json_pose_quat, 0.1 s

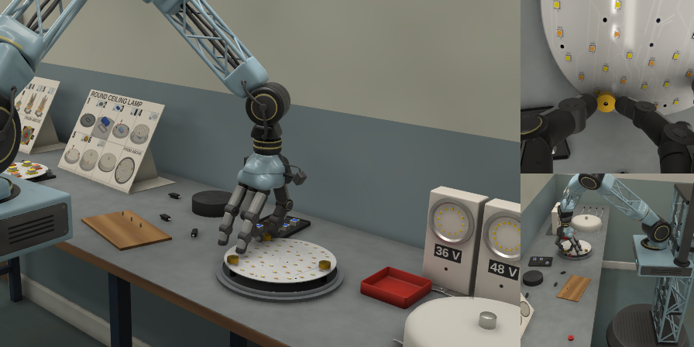R 614 -198 62, 1 0 -100, -99 14 -1, 19, tips 0 -23 176, 30 99 175, 0 19 178, -30 95 177. Camera -480 -1001 570, 77 58 -27, 61 -80 2
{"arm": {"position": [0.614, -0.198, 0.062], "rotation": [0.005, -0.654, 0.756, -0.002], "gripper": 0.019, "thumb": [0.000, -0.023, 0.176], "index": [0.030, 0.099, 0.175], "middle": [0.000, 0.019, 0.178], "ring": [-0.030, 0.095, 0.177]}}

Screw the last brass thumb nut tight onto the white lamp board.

{"arm": {"position": [0.614, -0.198, 0.067], "rotation": [0.005, -0.696, 0.718, -0.002], "ring": [-0.030, 0.094, 0.177]}}
